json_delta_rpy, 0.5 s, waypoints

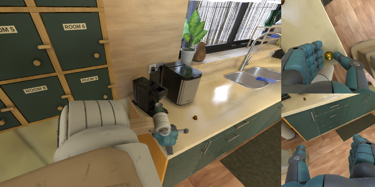R 649 -269 210, 33 66 -68, 90 -43 1, 156, tips 0 -96 181, 43 93 184, 14 93 184, -14 93 184, -43 93 184. L 360 428 35, 36 11 -93, -34 -91 -24, 34, tips 0 31 180, 43 -29 183, 14 -29 183, -14 -29 183, -43 -29 183. Camera 47 82 700, 28 77 -57, 94 -35 0

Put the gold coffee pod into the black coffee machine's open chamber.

{"right": {"position": {"x": 1.0, "y": 0.9, "z": -0.2}}, "left": {"position": {"x": 0.7, "y": 1.5, "z": -2.2}, "rotation": {"roll": 0.2, "pitch": 0.0, "yaw": 0.1}, "grip": 0.21, "thumb": {"thumb_x": 0.0, "thumb_y": 0.3, "thumb_z": 1.0}, "index": {"index_x": 0.0, "index_y": 2.0, "index_z": 0.4}, "middle": {"middle_x": 0.0, "middle_y": 2.0, "middle_z": 0.4}, "ring": {"ring_x": 0.0, "ring_y": 2.0, "ring_z": 0.4}, "little": {"little_x": 0.0, "little_y": 2.0, "little_z": 0.4}}}
